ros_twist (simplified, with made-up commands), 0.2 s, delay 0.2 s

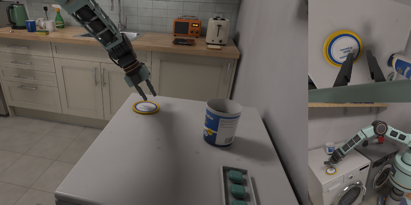R 792 99 46, 42 -31 -85, 69 -51 52, 30. Camera 368 -558 415, 50 75 -44, 84 -54 4

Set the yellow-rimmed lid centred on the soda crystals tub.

twist: {linear: {x: 0.000, y: 0.000, z: -0.032}, angular: {x: 0.00, y: 0.00, z: 0.00}}
gripper: {position: 0.030}
